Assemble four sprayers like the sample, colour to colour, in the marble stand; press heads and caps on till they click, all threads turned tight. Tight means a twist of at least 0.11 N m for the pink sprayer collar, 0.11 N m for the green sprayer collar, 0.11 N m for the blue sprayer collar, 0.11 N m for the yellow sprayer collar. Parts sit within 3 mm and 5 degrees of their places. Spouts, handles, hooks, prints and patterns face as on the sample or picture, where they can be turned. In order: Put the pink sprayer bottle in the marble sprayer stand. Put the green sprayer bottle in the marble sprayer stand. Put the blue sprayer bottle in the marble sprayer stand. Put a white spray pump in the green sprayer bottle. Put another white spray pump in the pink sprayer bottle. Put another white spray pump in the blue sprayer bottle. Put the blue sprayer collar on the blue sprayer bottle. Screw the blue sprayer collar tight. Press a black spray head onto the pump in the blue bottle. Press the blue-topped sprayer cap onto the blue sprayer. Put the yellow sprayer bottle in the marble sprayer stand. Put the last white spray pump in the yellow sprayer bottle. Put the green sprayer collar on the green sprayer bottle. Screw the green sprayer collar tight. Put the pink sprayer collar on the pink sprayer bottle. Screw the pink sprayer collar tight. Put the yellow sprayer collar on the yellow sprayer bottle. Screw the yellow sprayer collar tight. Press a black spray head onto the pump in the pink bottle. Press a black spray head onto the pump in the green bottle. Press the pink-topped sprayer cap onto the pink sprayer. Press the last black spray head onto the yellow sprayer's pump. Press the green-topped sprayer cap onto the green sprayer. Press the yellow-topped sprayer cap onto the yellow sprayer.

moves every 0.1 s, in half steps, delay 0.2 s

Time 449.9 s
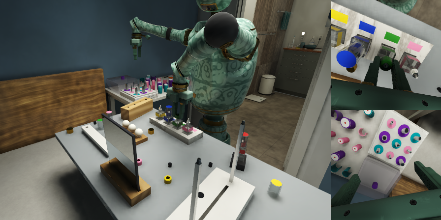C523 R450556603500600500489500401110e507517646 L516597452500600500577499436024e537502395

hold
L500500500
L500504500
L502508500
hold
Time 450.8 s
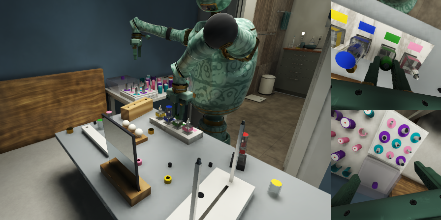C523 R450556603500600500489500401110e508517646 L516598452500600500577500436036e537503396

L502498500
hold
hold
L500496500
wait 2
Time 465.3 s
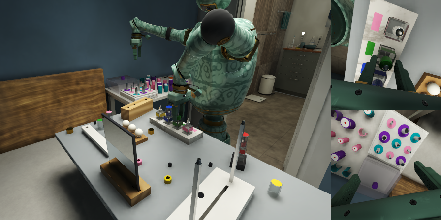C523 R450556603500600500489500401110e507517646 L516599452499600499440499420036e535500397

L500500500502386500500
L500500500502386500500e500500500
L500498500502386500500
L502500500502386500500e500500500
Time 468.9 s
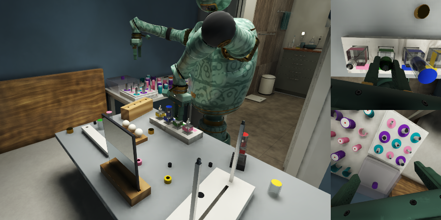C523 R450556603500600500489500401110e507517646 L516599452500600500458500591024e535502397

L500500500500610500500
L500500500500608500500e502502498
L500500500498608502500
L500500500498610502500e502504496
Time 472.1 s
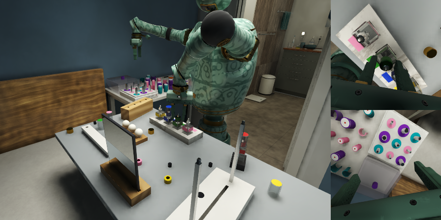C523 R450556603500600500489500401110e507517646 L516600452499600500401499514036e535501397

hold
hold
hold
L502500500500506500500
L502500500500546500500e506508494
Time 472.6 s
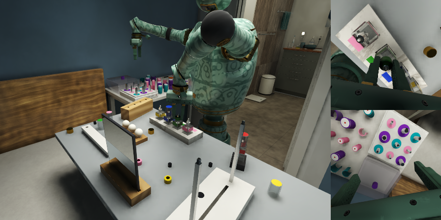C523 R450556603500600500489500401110e507517646 L516600452499600500401499515024e535501397

L502500500500588500500
L500500500500606500500e504502496
L500500500498608500500
L500500500498610500500e498502502
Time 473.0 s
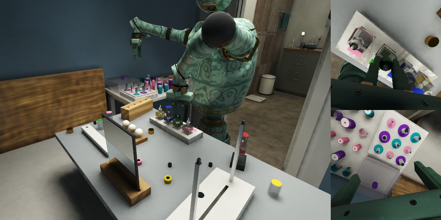C523 R450556603500600500489500401110e508517646 L516600452499600500412499547024e536502396

L500500500498610500500e502506496
L500500498498610500500
L500500498498606500500e502500496
L500500498498588502500
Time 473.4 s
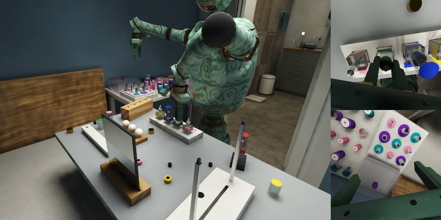C523 R450556603500600500489500401110e507517646 L516600452500600501486499599024e536502396

L500500498498568502500
L500500498498546500500
L500500498498530500500
L500500498500522500500e504506496
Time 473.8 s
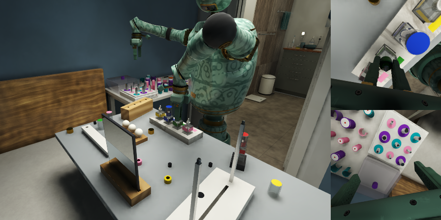C523 R450556603500600500489500401110e507517646 L516600452500600501542499591024e536503396

L500500498500518502500
L500500500498516502500
L500500500498516500500
L498500500498518500500
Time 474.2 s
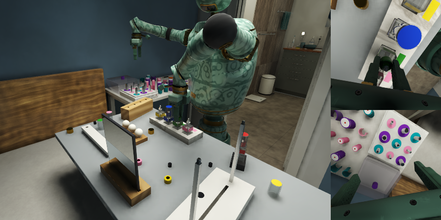C523 R450556603500600500489500401110e507517646 L516600452500600501559499581024e536503396

L500500498500518502500
L500500498500518502500
L500500498498516500500
L500500500500498500500
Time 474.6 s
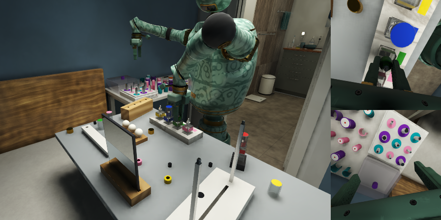C523 R450556603500600500489500401110e507517646 L516600452500600501569499572024e536503396

hold
hold
hold
hold
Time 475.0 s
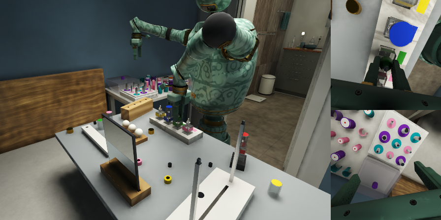C523 R450556603500600500489500401110e507517646 L516600452501600501570499571024e536502396

L502500500500500500512
hold
hold
hold
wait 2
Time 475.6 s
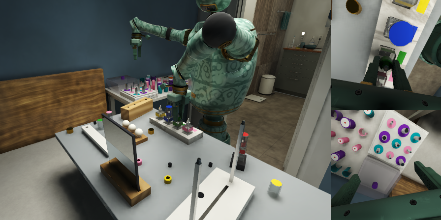C523 R450556603500600500489500401110e507517646 L516600452500600501570499571036e536502396

L500494500
L500472500
L500450500500496500500
L502440494500480500500e534458492
L503438486500462500500e545460488
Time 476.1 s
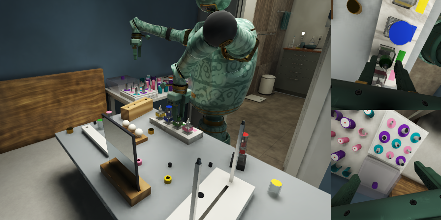C523 R450556603500600500489500401110e507517646 L516596452500600501570499572036e538498396

L506446472500446500500
L508454458500434500500
L509458451500428498500
L509460449500426498500
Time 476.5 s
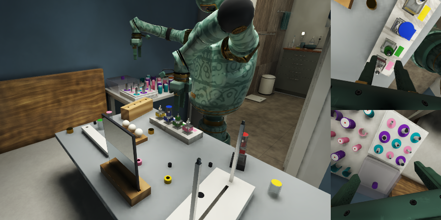C523 R450556603500600500489500401110e507518646 L517584449500600501548499588036e547491394

L507462450500426498500e569490484
L507464450500426498500
L509468451498428498500
L508472460498434500500
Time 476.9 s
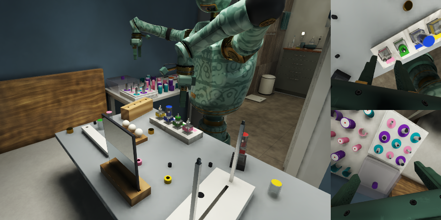C523 R450556603500600500489500401110e507517646 L519575438500600501494499600036e563487390

L505482474498450500500
L501492486498468498500
L500496492498484498500
L500498498
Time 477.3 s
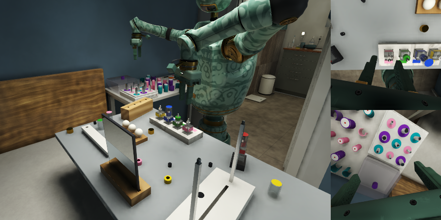C523 R450556603500600500489500401110e507517646 L520569430499600501449499586036e574486389

hold
hold
hold
L502500498500498500500
L502498494500494500500
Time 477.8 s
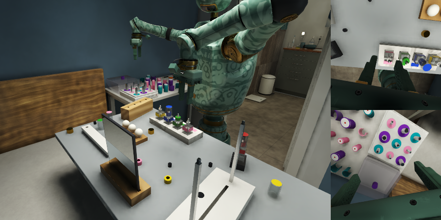C523 R450556603500600500489500401110e507517646 L520569429500600500443500582036e574485390

L501496490500488502500
L503496484500482502500
L503494478500476502500
L504494472500470502500
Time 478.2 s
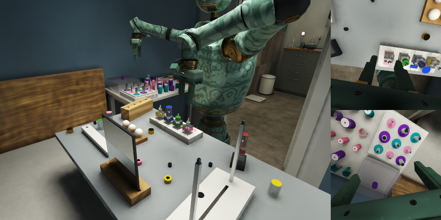C523 R450556603500600500489500401110e507517646 L520569427499600500436499577036e577485389

L506494470500464504500
L506494468500458504500
L508494466502452504500
L508496466504448504500
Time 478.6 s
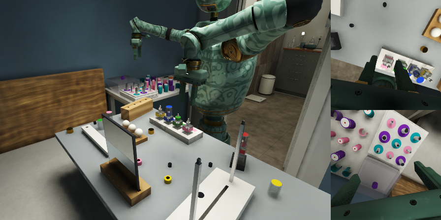C523 R450556603500600500489500401110e507517646 L521567420496600500418497557036e584488389

L508498468508446506500
L508500470510444505500e540526498
L511502473510442503500e538532496
L509506477512440501500e534540494
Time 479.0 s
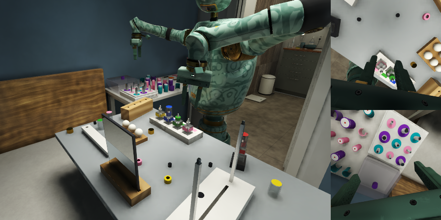C523 R450556603500600500489500401110e507517646 L523567413492600504402491518036e594492388

L505510482516440501500e532544494
L501514488518440501500e526548495
L496516496520442499500e516548493
L492518502522444497500e506548494
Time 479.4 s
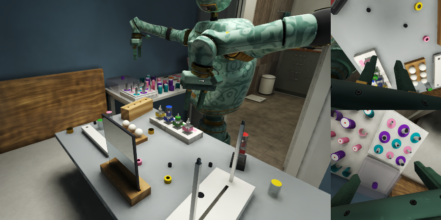C523 R450556603500600500489500401110e507517646 L524569409488599510403490476036e599499387

L488518509522446495500e502554492
L483518513522448493500e489554491
L477516517522450491500e479546489
L475516521519452487500e469540490
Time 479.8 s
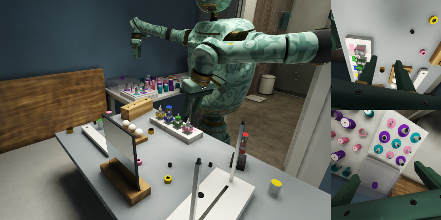C523 R450556603500600500489500401110e507517646 L521573410484596521425502434036e601513385

L473514525517456485500
L471510526513460485500e463532490
L471506524509462485500e458526492
L471504520507462484500e456514492
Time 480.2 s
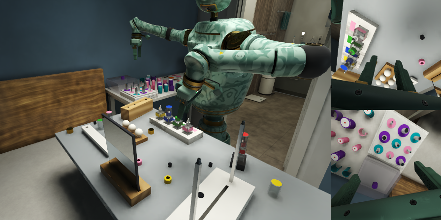C523 R450556603500600500489500401110e507517646 L515576415485595528453519414036e593521383

L473502517503464484500e454494492
L473498513499466484500e454484494
L476496507497466484500e456480496
L480494501495468484500e460478498
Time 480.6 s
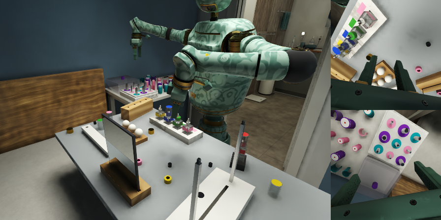C523 R450556603500600500489500401110e507517646 L510577419489595528477525406036e586523382

L484492495491468484500e462476500
L485490491487470487500e464472502
L487490487487472491500e468470504
L489488485487472491500e474468503
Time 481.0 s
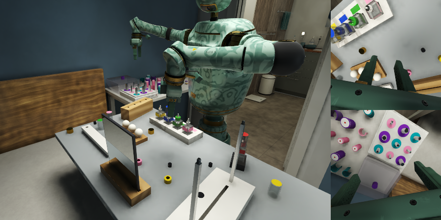C523 R450556603500600500489500401110e507517646 L505576418495598519507520402036e575516382

L491486482488472493500e480472503
Re500500502 L493486480488476495500e484470505
L497486480488478495500e486470507
L497486482488480497500e492474504
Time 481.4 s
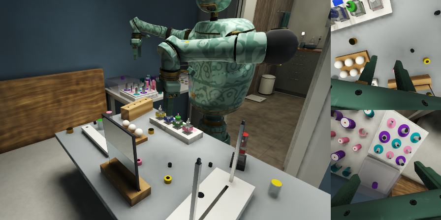C523 R450556603500600500489500401110e507517646 L503574415498599510527511404036e571511382

L497490484490484499500e494480504
L497492488492488498500e492482504
L499492490494490498500e496490502
L500494494e498492502
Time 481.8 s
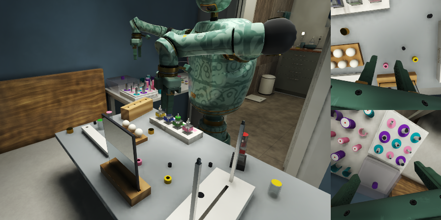C523 R450556603500600500489500401110e507517646 L502571411499600502540502408036e569505383

hold
L500500500500500500500
hold
hold
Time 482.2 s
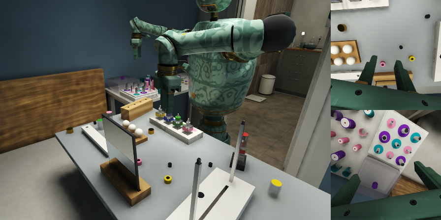C523 R450556603500600500489500401110e507517646 L502570410500600500543500410036e568503384

L481502489500500500508
L461506476
L440512465
L426518456
L421524454
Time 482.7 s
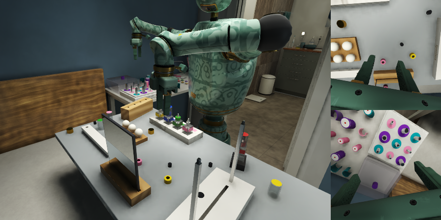C523 R450556603500600500489500401110e507517646 L496571406500600500543500410044e562503385

L428530458
L450534471
L475540483
L492564492
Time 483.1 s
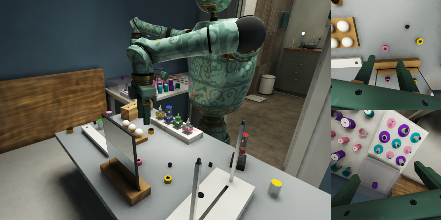C523 R450556603500600500489500401110e507517646 L481577398501600501543500410044e550505388

L498586498
L500594500
L500588500e486538505
L502566500e488528505
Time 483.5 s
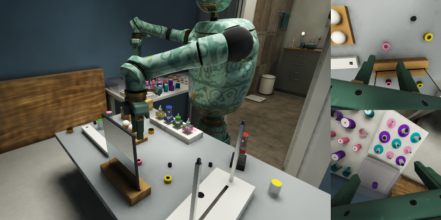C523 R450556603500600500489500401110e507517646 L478590395501600500543500410044e545512389

L502540500e492516504
L502520500
hold
hold
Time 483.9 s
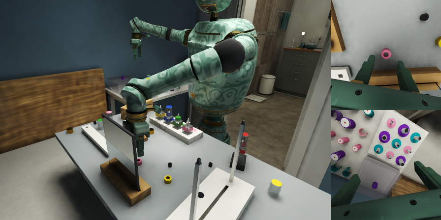C523 R450556603500600500489500401110e507517646 L478605395500600500543500410044e542519390

hold
hold
L500520500
L500540500
L500546500
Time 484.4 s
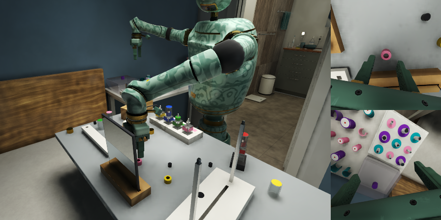C523 R450556603500600500489500401110e507517646 L478607395500600500543500410044e542520391

L500536500
L502524500
L502514500
L500506500
